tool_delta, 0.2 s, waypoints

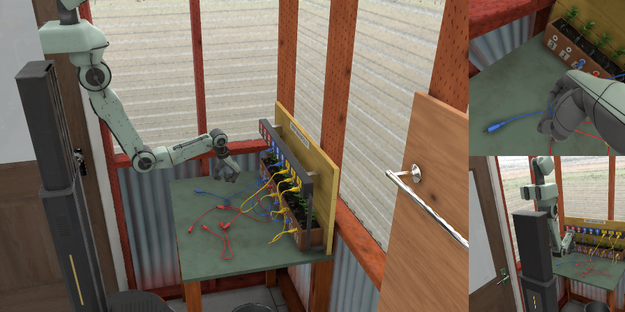R -84 1035 1780, -40 92 -3, 86 39 34, 11, tips 22 35 129, 23 78 131, 8 52 89, -13 48 80. Base. Camera 1121, -1 45 89, 100 2 0

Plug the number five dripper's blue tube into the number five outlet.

R494483510498499469500t500500500i500499500m500500500r500500500 B500500500
